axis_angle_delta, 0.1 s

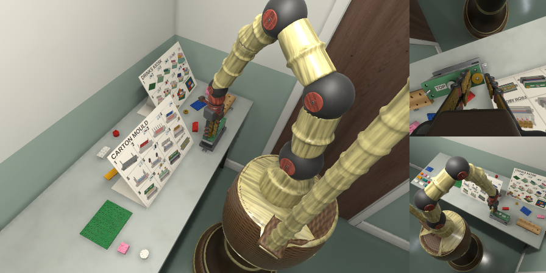R 437 -164 112, 0 0 -100, 11 99 0, 37. Base. Camera 79 555 993, 31 -58 -75, -81 -57 11

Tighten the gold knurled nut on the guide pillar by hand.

position: 0.0 0.0 0.0; rotation: -0.14 -0.04 0.99 0.2
base: 0.0 0.0 0.0
